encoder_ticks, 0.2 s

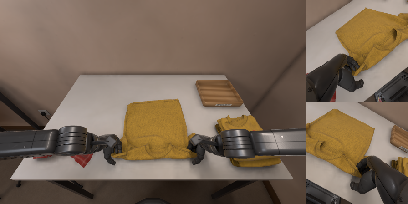R joints 97 60 -122 138 45 -56 96, 320 -161 813, -27 23 -94, 96 3 -27, 38, tips 15 20 124, 21 73 125, 4 73 125, -13 73 122, -28 75 109. L joints 83 62 -105 136 49 -59 81, 319 151 812, -30 -19 -93, -95 16 27, 38, tips 15 -21 124, 21 -73 125, 4 -73 125, -13 -73 122, -28 -76 109. Torso joints 258. Base. Head 0 42. Camera 110 0 1348, 69 0 -72, 0 -100 0
3154,2729,655,3613,2556,1413,3145,38,15,20,124,21,73,125,4,73,125,-13,73,122,-28,75,109,2991,2749,848,3595,2607,1380,2974,38,15,-21,124,21,-73,125,4,-73,125,-13,-73,122,-28,-76,109,258,0,0,2048,2048,2525

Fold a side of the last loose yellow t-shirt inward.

3154,2732,654,3612,2560,1418,3140,38,15,20,124,21,74,126,4,74,125,-13,73,122,-28,75,109,2992,2752,847,3595,2611,1382,2970,38,15,-20,124,20,-74,125,4,-73,125,-13,-74,122,-28,-76,109,258,0,0,2048,2046,2525
